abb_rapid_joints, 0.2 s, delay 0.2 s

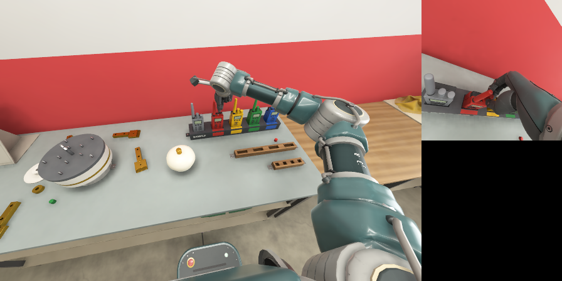R joints 83 38 -80 91 50 -83 71, 656 -143 967, 0 0 -100, 95 -31 0, 4, tips 15 38 124, 23 59 125, 6 56 125, -10 43 56, -22 42 51. Torso joints 661. Base. Head -9 50. Camera 130 -16 1377, 63 -10 -77, -16 -99 0
MoveAbsJ [83.5,38.4,-80.2,91.2,50.1,-83.0,70.7], vmax, fine, tool0;
g_MoveTo 4.3;
Set_thumb [14.8,38.1,124.2];
Set_index [23.3,58.5,125.3];
Set_middle [6.0,56.2,125.1];
Set_ring [-9.7,42.5,56.0];
Set_little [-21.9,41.8,50.8];
Set_torso [660.6];
Set_base [0.0,0.0,0.0];
Set_head [-9.2,50.1];

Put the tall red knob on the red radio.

MoveAbsJ [82.7,38.0,-80.5,92.0,49.2,-83.1,72.1], vmax, fine, tool0;
g_MoveTo 0.0;
Set_thumb [15.2,52.1,119.2];
Set_index [21.8,50.5,122.3];
Set_middle [5.8,49.5,122.1];
Set_ring [-9.8,42.7,55.8];
Set_little [-21.6,41.8,50.7];
Set_base [0.0,0.1,0.0];
